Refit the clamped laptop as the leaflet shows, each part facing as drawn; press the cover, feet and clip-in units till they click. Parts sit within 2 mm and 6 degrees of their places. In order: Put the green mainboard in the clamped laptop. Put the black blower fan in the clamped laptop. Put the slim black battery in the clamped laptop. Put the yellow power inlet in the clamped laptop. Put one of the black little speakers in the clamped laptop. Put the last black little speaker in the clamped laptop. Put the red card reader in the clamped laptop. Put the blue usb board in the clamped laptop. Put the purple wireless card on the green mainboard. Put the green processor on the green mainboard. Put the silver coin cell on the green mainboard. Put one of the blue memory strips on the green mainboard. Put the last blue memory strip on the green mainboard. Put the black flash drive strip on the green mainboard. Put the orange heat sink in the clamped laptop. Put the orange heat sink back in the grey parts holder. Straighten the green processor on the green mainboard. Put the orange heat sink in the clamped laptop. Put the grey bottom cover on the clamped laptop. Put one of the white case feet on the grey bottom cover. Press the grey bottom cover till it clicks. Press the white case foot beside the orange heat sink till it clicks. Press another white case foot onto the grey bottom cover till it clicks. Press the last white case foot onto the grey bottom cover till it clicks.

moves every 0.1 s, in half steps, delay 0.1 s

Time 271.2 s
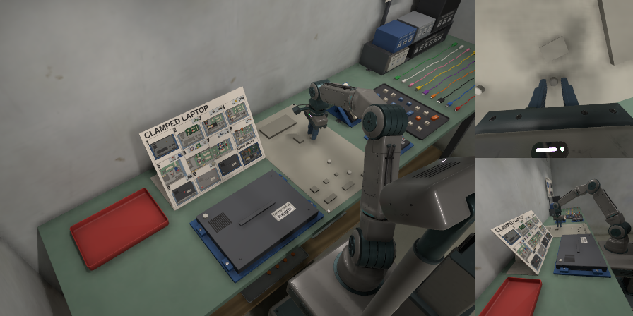C548 R573744506501600500472500596025e598656428

R500504500
hold
R500500500500498500475
hold
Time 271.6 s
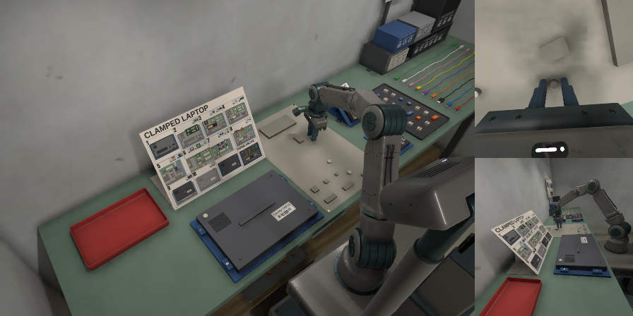C548 R573745506501600500472500596025e598656428

R500498500500500500500
hold
R500498500
R500488500
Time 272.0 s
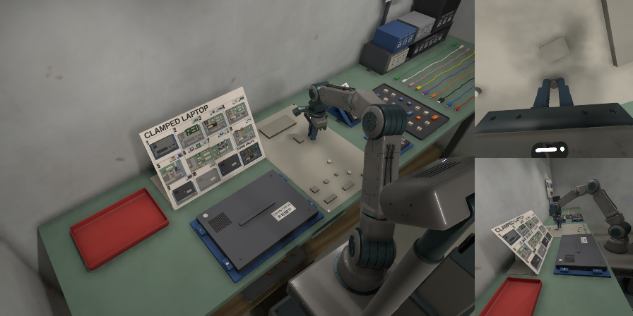C548 R573745506501600500472500596014e598656428

R500470500
R499446497
R493432492
R478434472
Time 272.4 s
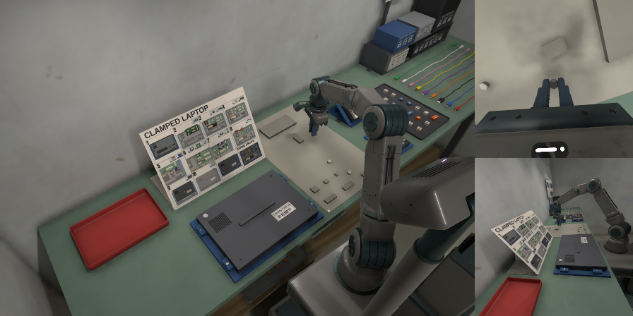C548 R573737506501600500472500596014e598655426

R460450449
R445470431
R436486422
R432496416
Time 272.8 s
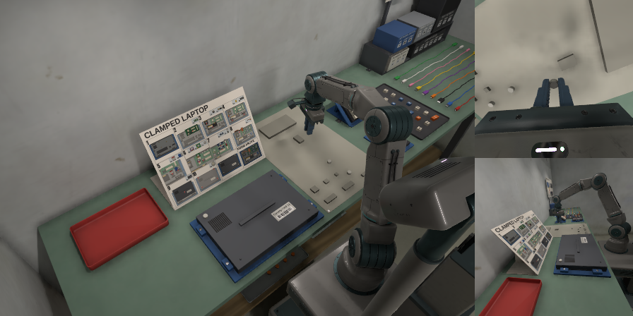C548 R563728494501600500472500596014e595649417

R433500414
R432500416
R431500418
R434498417
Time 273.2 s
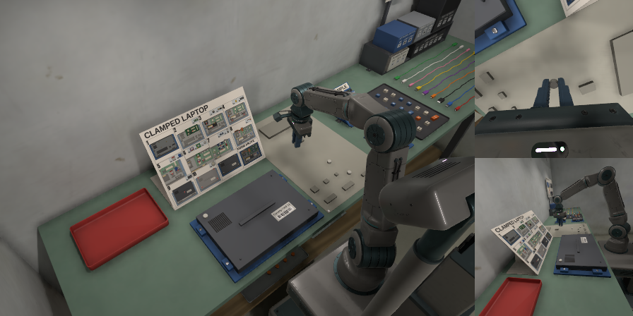C548 R549728476501600500472500596014e590643405

R435500415
R434500417
R435500419
R439504424
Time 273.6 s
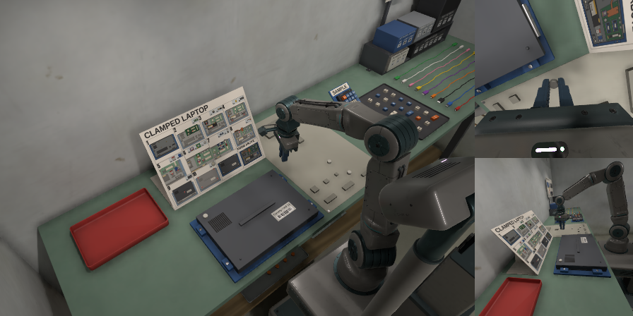C548 R535728458501600500472500596014e587640395

R449512435
R466516457
R482516478
R493514492
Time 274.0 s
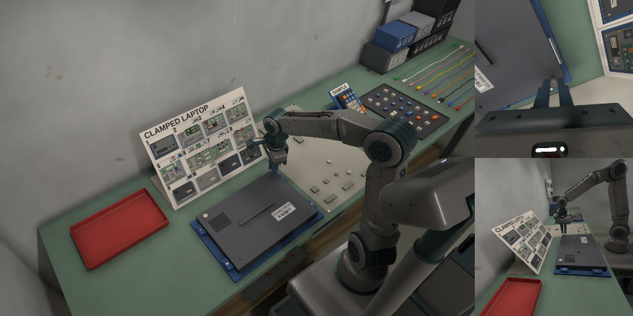C548 R526730447501600500472500596014e585640391

R497510496
R498506499
hold
hold
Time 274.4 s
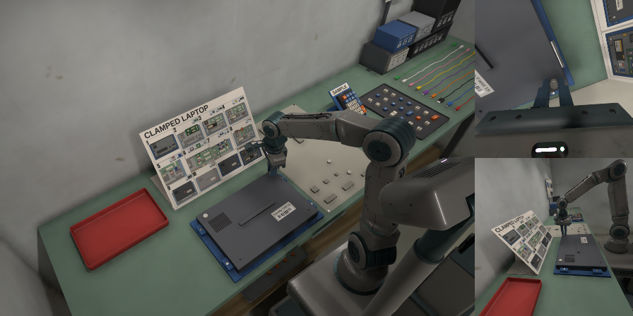C548 R525732446501600500472500596014e585640391

hold
R502502501
R502504501
R502506501
R500508500
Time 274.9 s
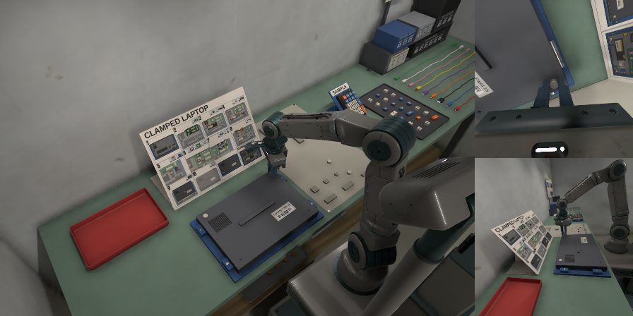C548 R525733446500600500472500596014e584640392

R500510500
R500510500
Re505502507
hold
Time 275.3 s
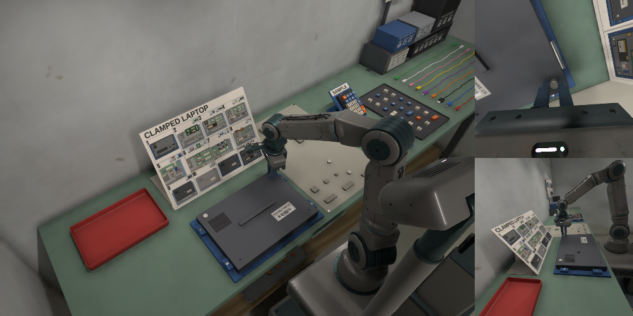C548 R525735446500600500472500596014e584640392

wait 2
R500506500
R500512500
R500516500
R500518500
